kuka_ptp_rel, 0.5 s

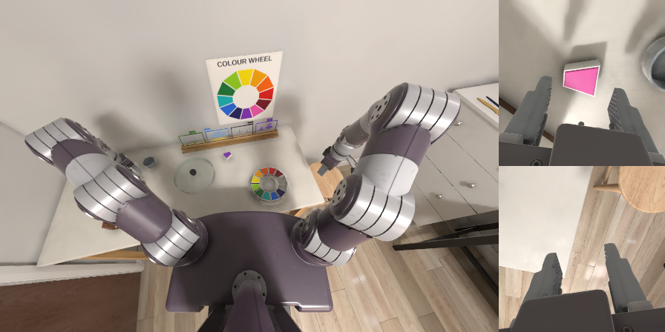R joints 27 13 36 103 0 28 -64, 360 -337 912, 0 0 -100, 60 -80 0, 46. L joints 51 43 24 74 0 39 -1, 356 552 857, 1 0 -100, 77 -64 0, 60. Torso joints 701. Base. Head 0 60. Camera 8 1 1560, 50 0 -87, 0 -100 0

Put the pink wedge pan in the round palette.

L: PTP_REL {A1 0.08, A2 1.03, A3 0.23, A4 -0.49, A5 -0.06, A6 -0.72, A7 2.45}
